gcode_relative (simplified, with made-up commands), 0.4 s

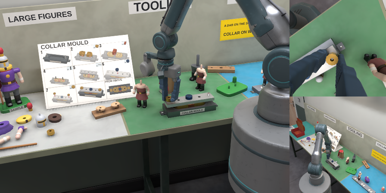R 457 190 70, 0 0 -100, 88 48 0, 28. Base. Camera -608 779 691, 81 -37 -45, -44 -90 -5

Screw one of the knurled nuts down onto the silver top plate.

G91 G1 X-0.4 Y-11.5 Z-0.1 A0.0 B-0.1 C-48.2 S0.0
